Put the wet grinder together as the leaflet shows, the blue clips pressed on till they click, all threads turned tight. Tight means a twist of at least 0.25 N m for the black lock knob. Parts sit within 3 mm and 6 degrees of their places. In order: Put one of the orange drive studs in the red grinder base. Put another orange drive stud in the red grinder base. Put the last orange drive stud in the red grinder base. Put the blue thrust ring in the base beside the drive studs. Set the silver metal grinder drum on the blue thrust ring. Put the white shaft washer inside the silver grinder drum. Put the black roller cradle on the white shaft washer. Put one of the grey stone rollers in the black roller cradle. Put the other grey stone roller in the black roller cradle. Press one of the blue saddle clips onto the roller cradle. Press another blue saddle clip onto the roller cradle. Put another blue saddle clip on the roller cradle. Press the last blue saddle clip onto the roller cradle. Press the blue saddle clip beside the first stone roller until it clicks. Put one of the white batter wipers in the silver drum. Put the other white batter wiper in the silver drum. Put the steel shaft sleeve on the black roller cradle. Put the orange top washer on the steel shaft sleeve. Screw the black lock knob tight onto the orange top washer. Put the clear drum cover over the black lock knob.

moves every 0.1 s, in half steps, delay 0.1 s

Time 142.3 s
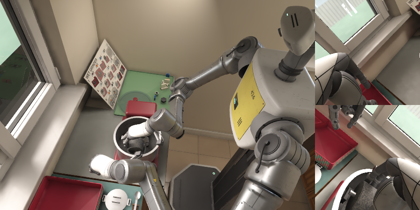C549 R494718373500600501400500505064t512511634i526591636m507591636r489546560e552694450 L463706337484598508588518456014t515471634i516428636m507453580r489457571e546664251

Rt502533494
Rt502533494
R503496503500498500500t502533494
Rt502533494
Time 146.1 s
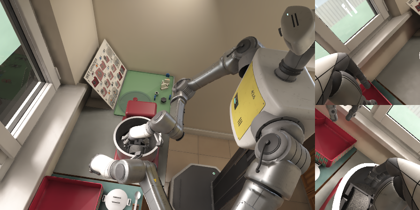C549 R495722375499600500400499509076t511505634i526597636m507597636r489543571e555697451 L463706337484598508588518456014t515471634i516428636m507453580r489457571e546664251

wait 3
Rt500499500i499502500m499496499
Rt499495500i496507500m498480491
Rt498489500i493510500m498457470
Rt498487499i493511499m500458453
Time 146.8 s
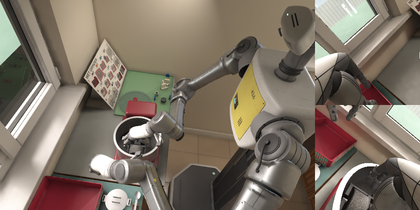C549 R495722375499600500400499509074t511501634i523602636m506581629r489544571e555697451 L463706337484598508588518456014t515471634i516428636m507453580r489457571e546664251

Ri498508499m499476458
Ri498505499m501493481
Ri497501499m501499493
Rm501500496
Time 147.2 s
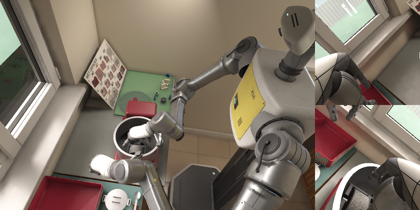C549 R495722375499600500400499509073t509490633i519612635m506547584r489544571e555697451 L463706337484598508588518456014t515471634i516428636m507453580r489457571e546664251

hold
R502498504t500503500i499494501
R495488519t501507501i500490502e490490515
R487474541t501509500i500489501e488484531
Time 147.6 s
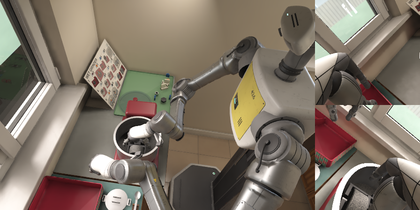C549 R495722375500600500400500509069t509492633i516608635m507547580r489544571e555697451 L463706337484598508588518456014t515471634i516428636m507453580r489457571e546664251

R480458566500502500500t501510500i500489500e489480548
R479444586t502510500i500490500e494476559
R484434600500502500500t502510500i500490500e498472570
R490430608t502510500i500490500e501470575
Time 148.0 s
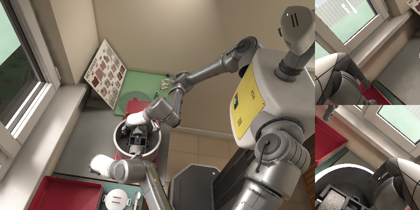C549 R491712389499600500400499510049t511505634i516594636m507547580r489544571e554693461 L463706337484598508588518456014t515471634i516428636m507453580r489457571e546664251

R498432611500502500500t502511500i500490500e508470579
R505436615501504498500t502511500i500489500e517470581
R515444618t501509500i500495500e529470582
R523454621t499498500e542472588
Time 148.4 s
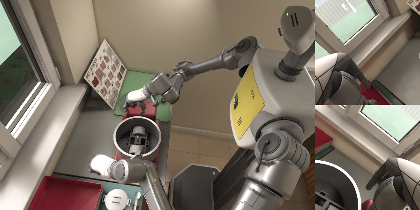C549 R490699413500600499401500511029t513519634i516580636m507547580r489544571e556687477 L463706337484598508588518456014t515471634i516428636m507453580r489457571e546664251

R534476620500504500500t500504500i501492499m500500499r500500499e565478591
R543500619t500498500i500498500m499500500r500499500
R550534607t501502500m500500501
R554564592503502500500t500502500i499500500m500500501
